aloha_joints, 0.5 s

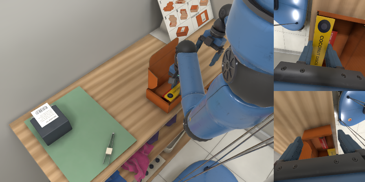R joints 19 1 104 17 -105 -103, 440 -273 141, 8 28 -96, -100 3 -7, 94. L joints -41 13 83 0 -96 -45, 409 -68 98, 0 1 -100, 100 7 0, 36. Torso joints 827. Base. Camera 27 491 890, 48 -40 -78, -65 -76 -1
[-0.715, 0.218, 1.457, -0.006, -1.677, -0.784, 0.38, 0.336, 0.024, 1.808, 0.305, -1.836, -1.804, 1.00, 0.827, 0.000, 0.000, 0.000]

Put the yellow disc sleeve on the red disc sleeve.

[-0.710, 0.428, 0.980, -0.003, -1.402, -0.788, 0.34, 0.338, 0.020, 1.812, 0.307, -1.836, -1.806, 1.00, 0.827, 0.000, 0.000, 0.000]
